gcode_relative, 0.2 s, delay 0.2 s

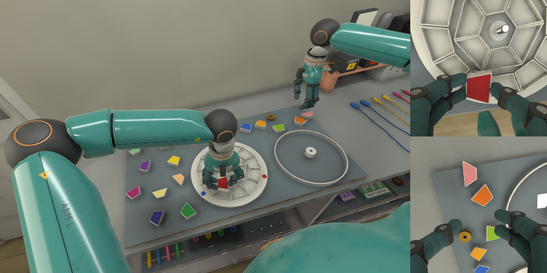R 546 -377 120, 1 1 -100, -97 23 0, 42, tips 0 -31 146, 12 28 147, -12 28 147. L 387 16 70, 0 0 -100, -36 -93 0, 28, tips 0 22 145, 12 -22 146, -12 -22 146. Base. Camera 117 127 591, 65 -19 -73, -37 -93 -9

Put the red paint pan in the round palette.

T2 G91 G1 X2.1 Y-39.9 Z-0.4 A-0.3 B0.0 C-5.9 S12.6
